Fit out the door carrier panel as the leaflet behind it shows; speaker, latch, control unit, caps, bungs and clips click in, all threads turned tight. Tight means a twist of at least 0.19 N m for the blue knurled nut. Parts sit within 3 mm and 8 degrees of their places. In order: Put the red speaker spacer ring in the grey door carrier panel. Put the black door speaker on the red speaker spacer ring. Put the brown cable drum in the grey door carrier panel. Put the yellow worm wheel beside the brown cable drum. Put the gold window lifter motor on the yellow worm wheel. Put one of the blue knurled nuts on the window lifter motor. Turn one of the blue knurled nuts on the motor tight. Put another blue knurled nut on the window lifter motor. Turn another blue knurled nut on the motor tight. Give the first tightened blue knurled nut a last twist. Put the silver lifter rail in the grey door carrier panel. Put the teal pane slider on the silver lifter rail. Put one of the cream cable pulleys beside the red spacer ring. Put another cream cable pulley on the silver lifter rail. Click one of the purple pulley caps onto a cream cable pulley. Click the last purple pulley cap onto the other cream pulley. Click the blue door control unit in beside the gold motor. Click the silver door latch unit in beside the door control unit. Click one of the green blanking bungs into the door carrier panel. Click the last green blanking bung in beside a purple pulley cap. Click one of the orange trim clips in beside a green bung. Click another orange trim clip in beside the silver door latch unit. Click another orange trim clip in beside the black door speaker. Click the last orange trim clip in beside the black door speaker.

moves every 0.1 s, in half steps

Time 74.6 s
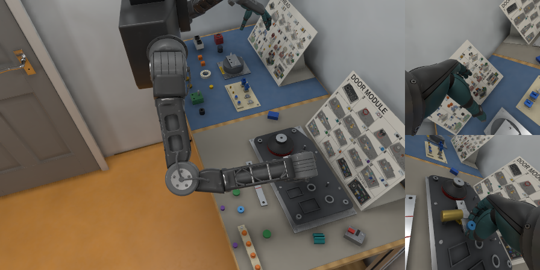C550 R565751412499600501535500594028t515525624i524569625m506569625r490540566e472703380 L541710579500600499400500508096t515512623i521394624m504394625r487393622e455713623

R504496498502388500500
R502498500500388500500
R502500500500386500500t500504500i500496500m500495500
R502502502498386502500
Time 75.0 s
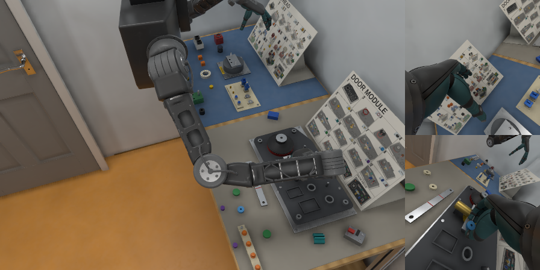C550 R565751411499600501458499591027t515526624i524568625m506568625r490540566e492700384 L541710579500600499400500508096t515512623i521394624m504394625r487393622e455713623

R502502502498390502500i500496500m500495500
R502502502498408500500t500503500i500496500m500495500e559470517
R502502500498434500500t500503500i500496500m500495500e542456498
R500500498498484500500t499499500i500495500m500501500e517452479
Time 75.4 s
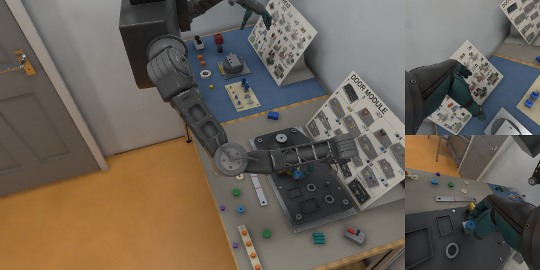C550 R566751412499600500412499547019t516529624i524564626m506562626r490540566e504695388 L541710579500600499400500508096t515512623i521394624m504394625r487393622e455713623

R500500498500536500500t500502499i500498499m500498499e494460468
R500502496500580500500t500509497i499496498m500496498r500500498
R500502498500604500500t502517495i499494497m500492497r500500497
R500500498500616500500m499491496
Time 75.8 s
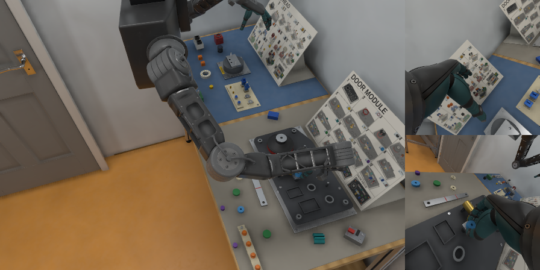C550 R565752412498600500439499579017t515530624i524562625m506562625r490540564e499689381 L541710579500600499400500508096t515512623i521394624m504394625r487393622e455713623

R500498498500618500500r500500497
R500498498502620498500m499491496r500500497
R502498500502618498500i499494499
R502498500502614498500r500500497
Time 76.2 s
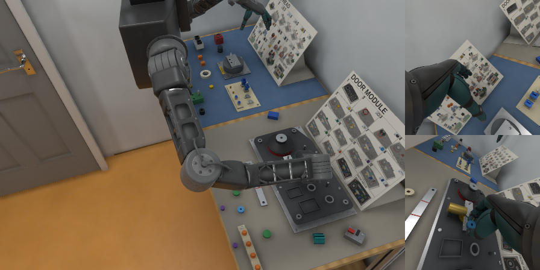C550 R565752411499600500516500599016t515531624i524562625m506562625r490540561e482679369 L541710579500600499400500508096t515512623i521394624m504394625r487393622e455713623

R502498500502608498500
R500498502502588498500
R502498502502564498500r500501498
R502498502502548498500
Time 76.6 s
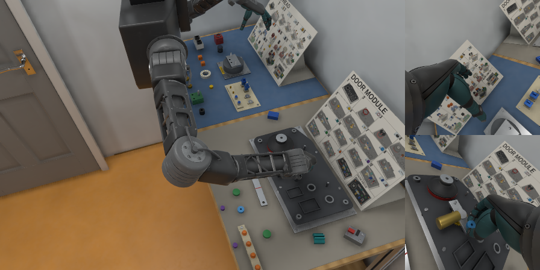C550 R565752411499600501570500572016t515531624i524562625m506562625r490541558e477661364 L541710579500600499400500508096t515512623i521394624m504394625r487393622e455713623

R502498502502544498500t502512497i498495498r500501498
R500498502500542498500t502509498i499496499m500493498r500501498
R500498502500542500500
R500498502502542500500t501510497r500501499
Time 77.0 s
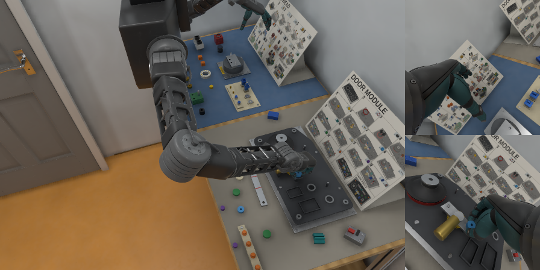C550 R565752411500600501588500548017t516530624i524562625m506562625r490542556e477655364 L541710579500600499400500508096t515512623i521394624m504394625r487393622e455713623

R500498502502544500500t501511497m500493497r500501500
R500498502502544500500
R500500504500544500500t502512496i499495498m500492496
R500498504500546500500t502514496i499494498m500491496
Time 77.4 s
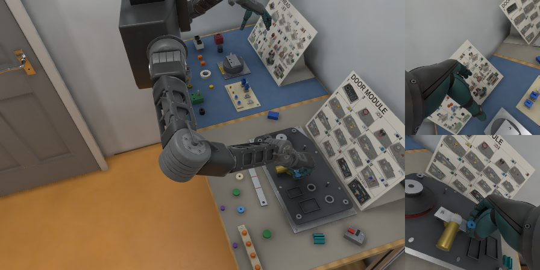C550 R565752412500600501598500519016t515530624i524561625m506562625r490543556e477655364 L541710579500600499400500508096t515512623i521394624m504394625r487393622e455713623

R500500502500568500500t503515496
R502498504500592498500
R502498504500610498500
R502498504500616498500
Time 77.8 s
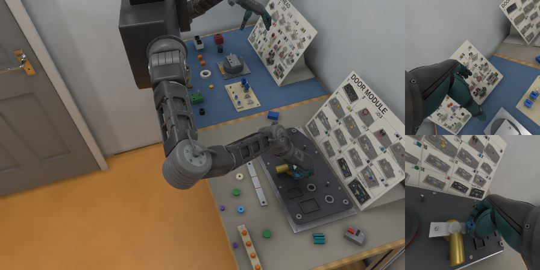C550 R565752412501600501596499472016t515531624i524561625m506562625r490543556e477669365 L541710579500600499400500508096t515512623i521394624m504394625r487393622e455713623

R502498502502616500500e531642552
R502498502500616500500e550626565
R504498502500618500500
R504498504500616502500t502513496i499495498m500492497e563598584
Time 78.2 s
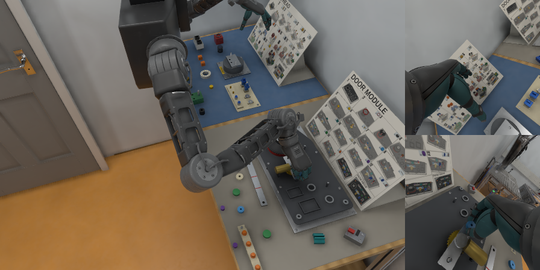C550 R565752412502600500537499407016t515530624i524561625m506562625r490543556e485694377 L541710579500600499400500508096t515512623i521394624m504394625r487393622e455713623

R504498506500596502500t501506499i500498500m500497499e573528552
R504498506500570502500t500499500i500501500m500501500e579458511
R504498500500548502500t501496500i500502500m500501499e566438494
R502498500502528502500t501494500i500504499m500503499
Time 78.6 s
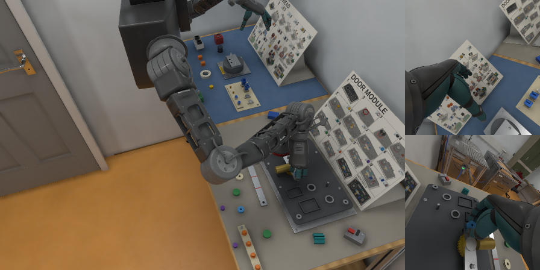C550 R566752412502600498484499401019t515530624i524562625m506565626r490543556e499693383 L541710579500600499400500508096t515512623i521394624m504394625r487393622e455713623

R498500502t501494500i500506500m500504499r500499504
Rt500497500m500504499r500499505
Rm500502500r500499505
Rr500499505
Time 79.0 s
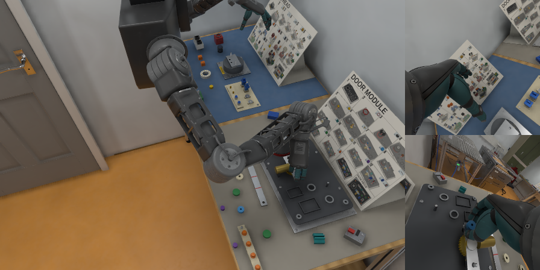C550 R566751412501600499479499402029t515525624i524568625m506569625r490542560e500692383 L541710579500600499400500508096t515512623i521394624m504394625r487393622e455713623

Ri500501500r500499505
Rm500499500r500499504
hold
hold
hold
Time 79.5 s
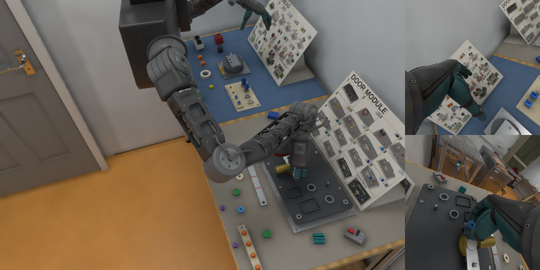C550 R566751412501600499479499402029t515525624i524569625m506569625r490541566e500692383 L541710579500600499400500508096t515512623i521394624m504394625r487393622e455713623

R500500500498488500500
R498498500498476500500
R496498500500468500500e489476479
R496498498500462500500
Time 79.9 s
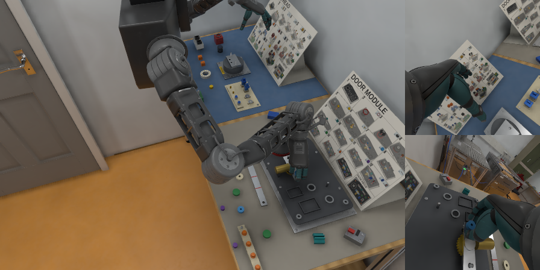C550 R565751412501600499493499400029t515525624i524569625m506569625r490541566e498689380 L541710579500600499400500508096t515512623i521394624m504394625r487393622e455713623

R498498498500436500500
R500498500500406500500
R498498498500388500500
R498496498500384500500
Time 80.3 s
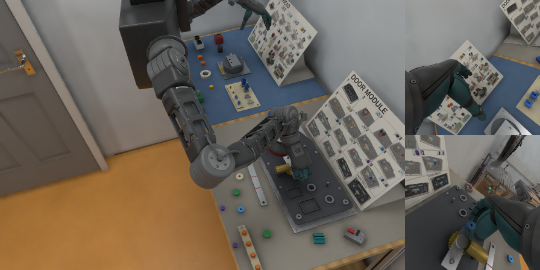C550 R565751412501600499549499413029t515525624i524569625m506569625r490541566e490679372 L541710579500600499400500508096t515512623i521394624m504394625r487393622e455713623

R498496498500384500500
R498498500500384500500
R498500498500392500500
R500500498502400500500
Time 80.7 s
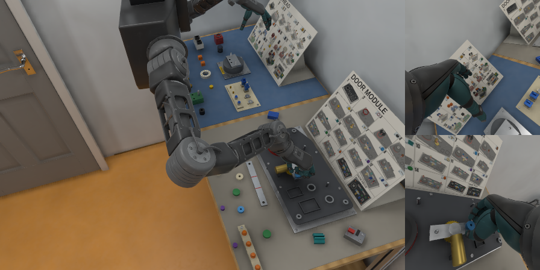C550 R565751412501600500596499473029t515525624i524569625m506569625r490541566e478662365 L541710579500600499400500508096t515512623i521394624m504394625r487393622e455713623

R500500498502416500500
R502498498502436500500
R502498498502450500500
R502500500502456500500
